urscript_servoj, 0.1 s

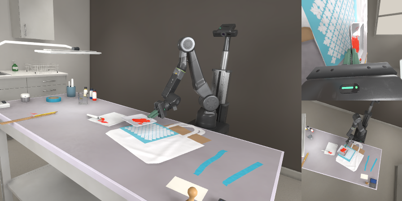R joints 48 35 121 136 47 -73, 466 -217 52, 88 -22 -42, 41 -10 91, 4. Torso joints 453. Camera 1458 490 450, -79 -57 -23, -59 80 7
servoj([0.8447, 0.6142, 2.1187, 2.3720, 0.8197, -1.2673])
rq_move(247)
set_torso([0.453])

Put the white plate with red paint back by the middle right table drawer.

servoj([0.8475, 0.6215, 2.1220, 2.3774, 0.8395, -1.2724])
rq_move(255)
